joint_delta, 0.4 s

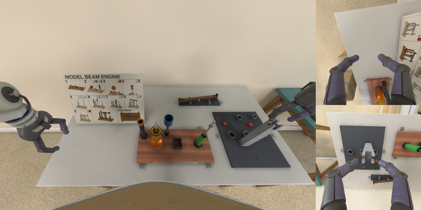R joints 148 62 -141 116 -82 22 44, 311 -440 1033, -1 0 -100, 1 100 0, 48, tips 0 -33 146, 0 32 147. L joints 123 65 -125 135 -77 6 -27, 268 373 952, 0 0 -100, 100 -8 0, 47, tips 0 32 146, 0 -31 147. Torso joints 523. Base. Head 0 52. Camera 94 0 1386, 62 0 -79, 0 -100 0

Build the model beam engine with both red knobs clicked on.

R461512487506536460511501t500500500 L501500500500499501500500t500500500i500499500 B500500500 E499500
